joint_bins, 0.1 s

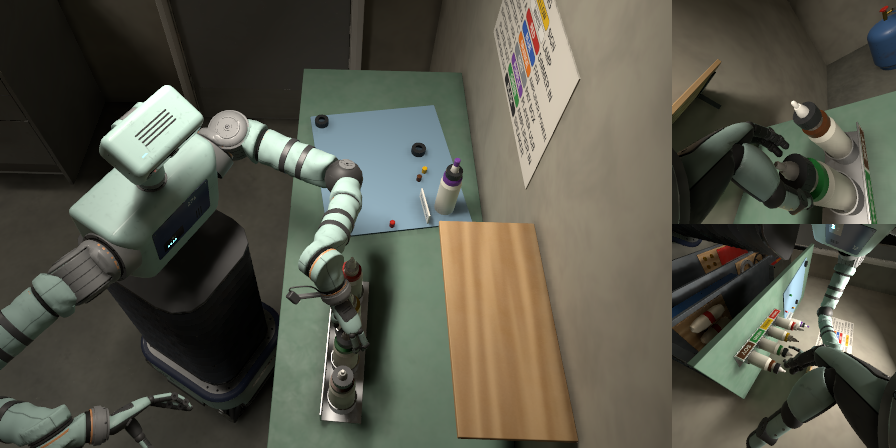R joints -30 78 53 122 146 -59 -94, 406 -378 247, 84 9 -53, -10 99 0, 81, tips 13 -10 103, 18 89 104, 3 90 105. L joints 91 31 -55 89 86 -102 86, 578 -23 193, 0 0 -100, -95 30 0, 58, tips 12 -4 105, 21 -75 105, 5 -74 105. Torso joints 204. Base. Camera 792 -420 1306, -29 47 -83, 85 53 0

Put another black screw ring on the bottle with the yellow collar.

128 128 128 128 128 128 128 255 128 128 128 128 128 128 128 128 128 133 131 132 127 137 126 120 184 128 128 128 128 128 128 128 128 128 128 128 128 128
